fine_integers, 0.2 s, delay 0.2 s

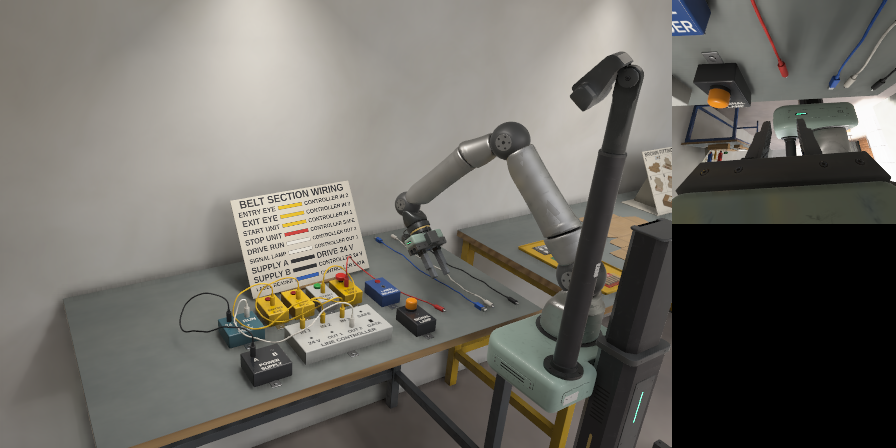R 358 181 123, -73 -4 -69, 5 -100 0, 36. Base. Camera -738 1179 882, 79 -47 -39, -50 -87 3
35780,18106,12278,28656,794,-12376,3573,0,0,0

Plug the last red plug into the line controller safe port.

35650,18004,7394,28545,797,-12623,3573,3,15,0
